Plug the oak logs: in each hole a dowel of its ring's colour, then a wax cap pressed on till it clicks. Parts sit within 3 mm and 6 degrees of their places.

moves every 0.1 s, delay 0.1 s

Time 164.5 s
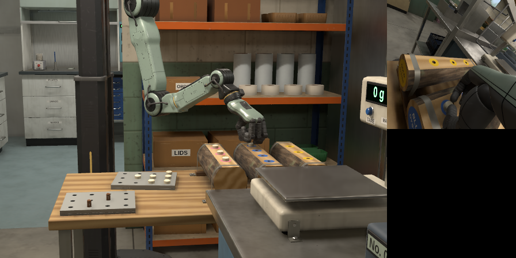C510 R551598691502600499571498430000t522543626i525570629m508553590r487548580e465571762

R499505500t500491503i498508502
R499493499t500485504i498513502
R499482499t500480504i499511500
R493476499t500488501
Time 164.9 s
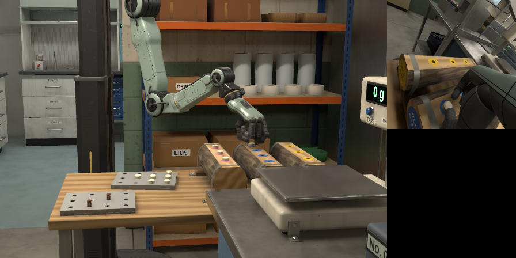C510 R551595691500600500571500430020t522529630i523583631m508553590r487548580e466571761

R476479496t500498499
R459485491t500503499
R449493487i500499500
R446498487
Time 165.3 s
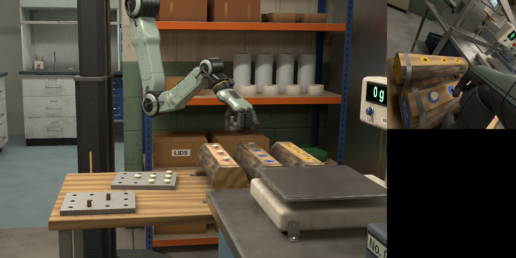C510 R535588687501600500571499430023t522527629i523585630m508553590r487548580e460572762

R446501487
R446501487500501501500
R446502488
R447504488
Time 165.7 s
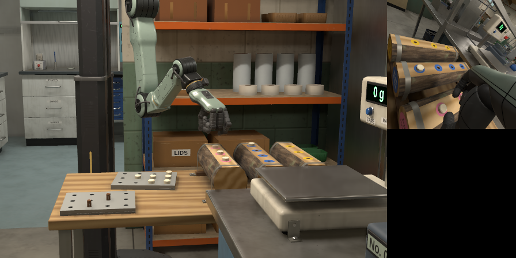C510 R511588682501600500571499430022t522528629i523584630m508553590r487548580e452574767

R447506487
R446507487
R447508488
R448510488500501501500
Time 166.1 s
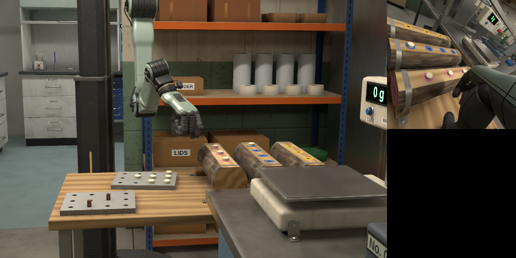C510 R488591677501600500571499430022t522528629i523584630m508553590r487548580e448574769

R448513487
R449516487
R451521488
R454527489
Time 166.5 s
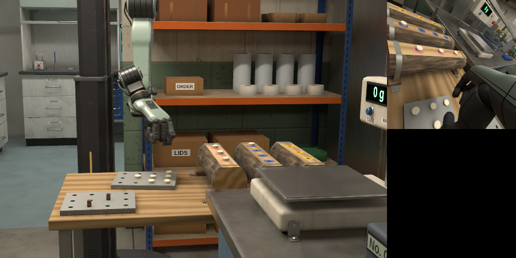C510 R465598671501600500571499429022t522528629i523584630m508553590r487548580e446574769

R461534491500501501500
R470539493
R482536496
R493526499500500501500
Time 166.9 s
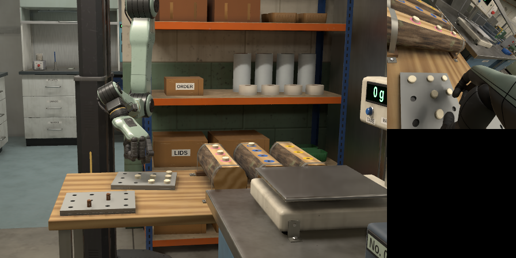C510 R451613668501600500570499429022t522528629i523584630m508553590r487548580e445574769

R499514500
hold
R501500500
hold
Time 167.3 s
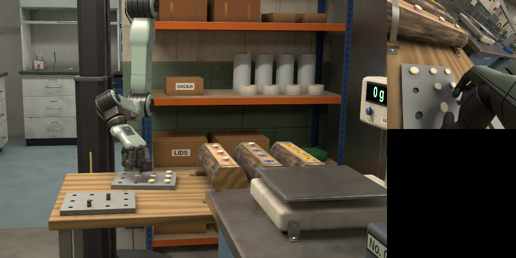C510 R451617668500600500570500429022t522528629i523584630m508553590r487548580e445574769

R501501500t500501500i500498500
R502509502t500504500i500495500
R504517503t500504500
R503517502t500504500i501495500
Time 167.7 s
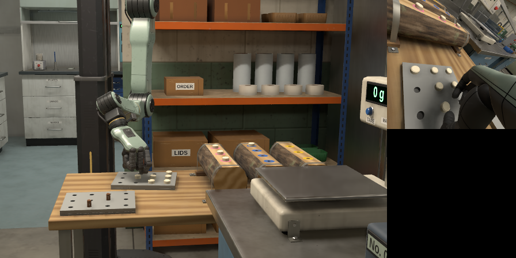C510 R452621669500600500570500429017t522531629i523580630m508553590r487548580e445574770

R501512501i501495500
R500506500t500502500i501495500
Rt500503500i500495500
Rt500503500i500496501
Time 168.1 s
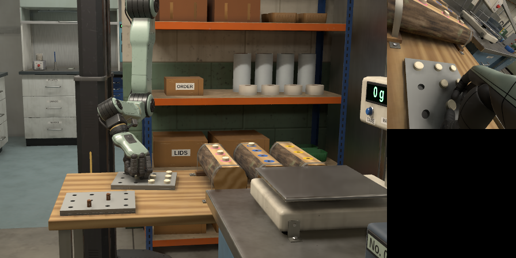C510 R452624669500600500570500429010t522534629i524574630m508553590r487548580e445574771

R500501501t500504500i500496501
Rt500500499i500499499m500500499r500500499
Rt500502498i500498498m500499496r500500496
hold
Rt500504499i500497499m500500496r500500496
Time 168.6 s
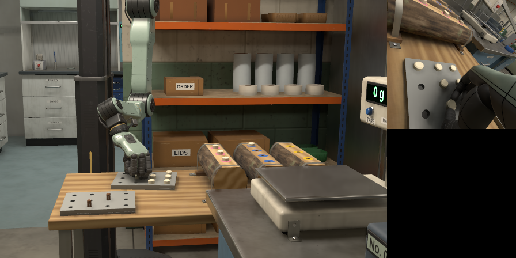C510 R452624669500600500570500429008t522535628i524573629m508552587r487548577e445574771

R500499500m500500496r500500496
R500493500m500500496
R500485500t500502499m500500496r500501497
R503473500
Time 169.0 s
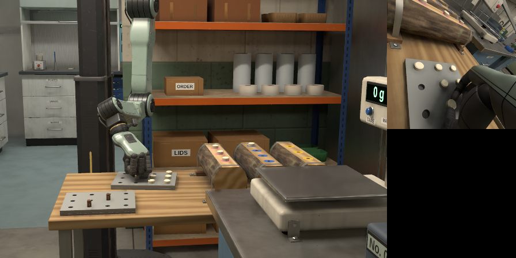C510 R452622669500600500570500429007t522536628i524573630m508552582r487548573e445574771

R509463500m500500497r500501498
R519458500
R530460501m500501498r500501498
R538466502
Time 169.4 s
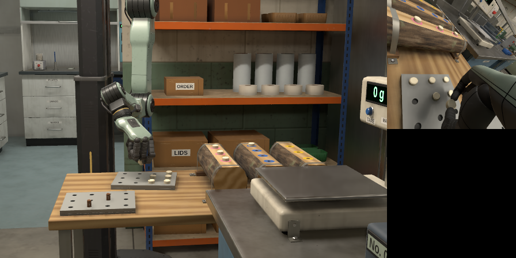C510 R458606669500600499570500429007t522536628i524573630m508552579r487549571e445574769

R544472502
R548477502
R549482502
R551486502500499499500
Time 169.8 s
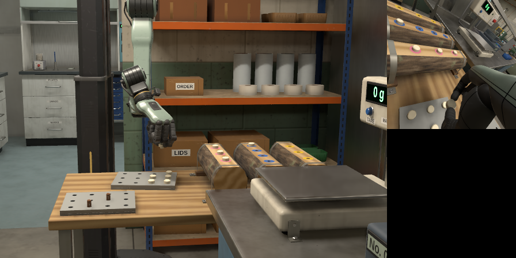C510 R478594670499600500570500429008t522536628i524573630m508553578r487550569e448574765

R552489502
R552491502
R552493503
R552495503
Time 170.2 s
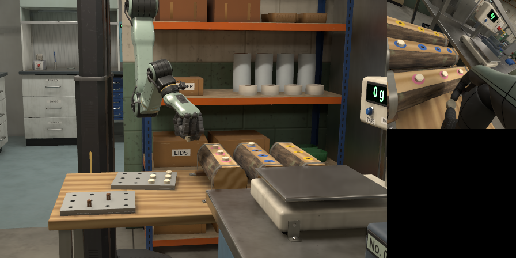C510 R501589671500600500571500429008t522536628i524573630m508553578r487550569e453573760

R553496502500499499500
R553497502
R552498502
R552499502
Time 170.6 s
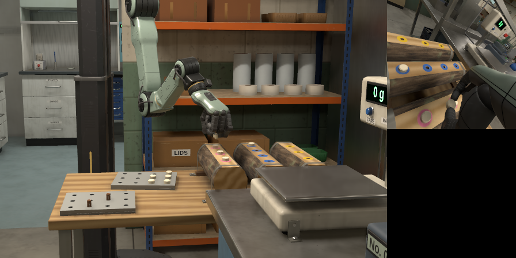C510 R525588672500600500571500430008t522536628i524573630m508553578r487550569e462570754

R552501502
R550506502
R546511502
R531516502
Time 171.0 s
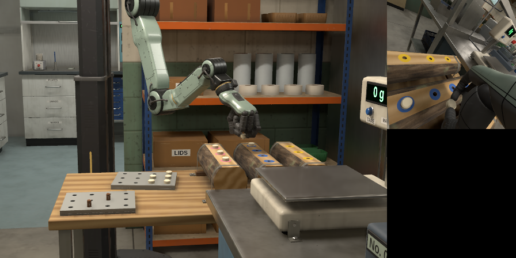C510 R548589673500600500571501430008t522536628i524573630m508553578r487550569e472567749

R515518501
R504512500
hold
R499500499
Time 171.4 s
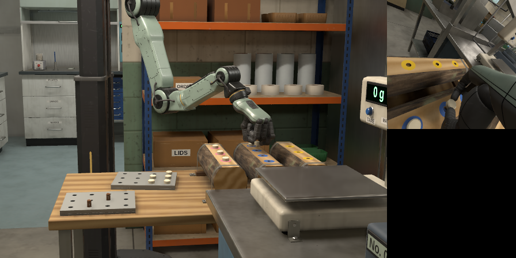C510 R554595673500600500571500430008t522536628i524573630m508553578r487550569e473567750

hold
hold
hold
R499504500
